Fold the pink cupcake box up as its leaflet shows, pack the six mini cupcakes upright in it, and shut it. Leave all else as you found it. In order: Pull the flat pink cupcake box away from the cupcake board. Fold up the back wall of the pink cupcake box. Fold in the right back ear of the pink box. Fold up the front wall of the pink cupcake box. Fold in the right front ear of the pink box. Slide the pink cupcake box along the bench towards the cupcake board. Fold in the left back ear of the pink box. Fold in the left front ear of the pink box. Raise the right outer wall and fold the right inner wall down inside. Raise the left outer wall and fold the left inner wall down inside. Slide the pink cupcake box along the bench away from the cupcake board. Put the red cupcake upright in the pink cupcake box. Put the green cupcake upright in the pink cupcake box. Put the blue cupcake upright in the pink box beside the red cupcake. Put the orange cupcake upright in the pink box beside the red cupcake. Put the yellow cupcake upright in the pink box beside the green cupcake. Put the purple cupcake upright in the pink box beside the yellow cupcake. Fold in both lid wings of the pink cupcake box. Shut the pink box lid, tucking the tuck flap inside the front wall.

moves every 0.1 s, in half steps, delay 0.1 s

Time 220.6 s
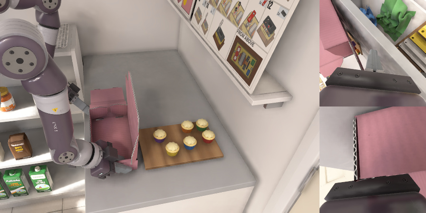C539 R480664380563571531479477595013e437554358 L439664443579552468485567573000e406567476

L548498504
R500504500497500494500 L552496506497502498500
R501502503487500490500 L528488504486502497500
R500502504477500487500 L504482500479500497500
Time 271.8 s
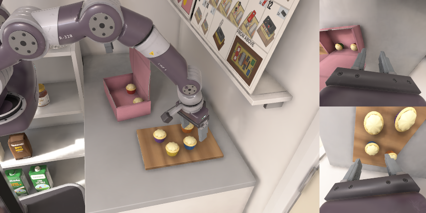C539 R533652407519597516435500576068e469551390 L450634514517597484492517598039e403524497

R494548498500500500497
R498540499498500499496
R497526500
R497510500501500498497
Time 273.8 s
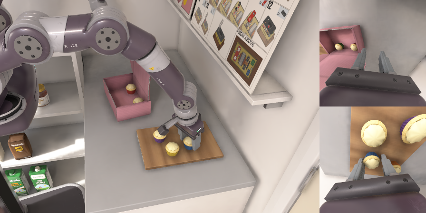C539 R531663407519597516435500576049e472558391 L450634514517597484492517598039e403524497

hold
hold
R497498500500500500497
R497498500500500500496
hold
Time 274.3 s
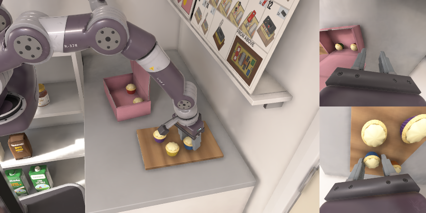C539 R531663407519597516435500576046e472558391 L450634514517597484492517598039e403524497

R497498500500500500497
hold
hold
R498484499
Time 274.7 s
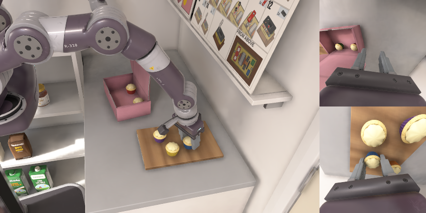C539 R531663407519597516435500576043e472558391 L450634514517597484492517598039e403524497

R498462499500500500497
R490436502500502500496
R475418508500504500509
R449426518499508502497
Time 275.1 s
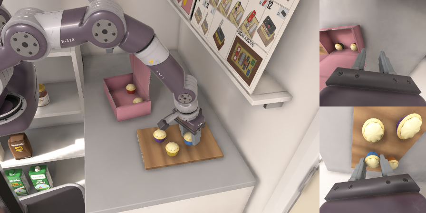C539 R531656407519597516436500577041e469552391 L450634514517597484492517598039e403524497

R419456529497512503500
R402482538499516504500
R395492540498518506496
R392496541498518506509e460454537 Le500502500
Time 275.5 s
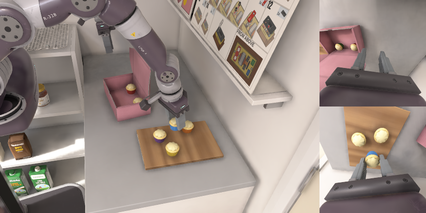C539 R516645412519597513443500582040e459537395 L450634514517597484492517598039e403524497

R392496541499518504497
R395496543499518504496
R397496550498516506509
R413496566499512504497
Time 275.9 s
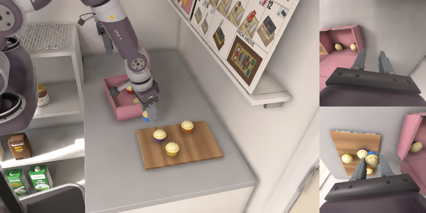C539 R493644421518598509455501589038e450528402 L450634514517597484492517598039e403524497

R438500586500508500500
R461502602501502498509
R475502609503500497509
R483502613505498497500
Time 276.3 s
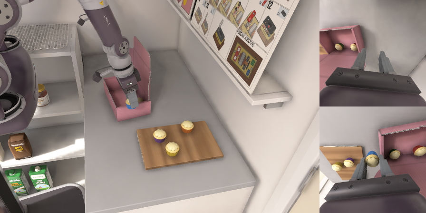C539 R480644439519598507460501592037e441527414 L450634514517597484492517598039e403524497

R486502612505496497500
R486502612504496495500
R486502612504498495500
R488502588
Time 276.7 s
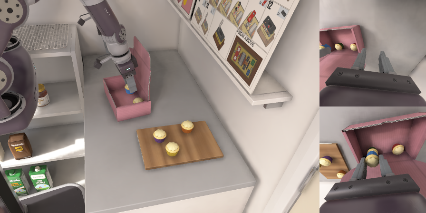C539 R477645463521597508459501591038e437533426 L450634514517597484492517598039e403524497

R493500543
hold
hold
hold
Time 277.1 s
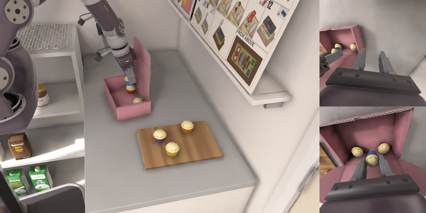C539 R475645475522597510459501591038e436536432 L450634514517597484492517598039e403524497

hold
R513538500
R526578500500498500500
R523586501501498498500
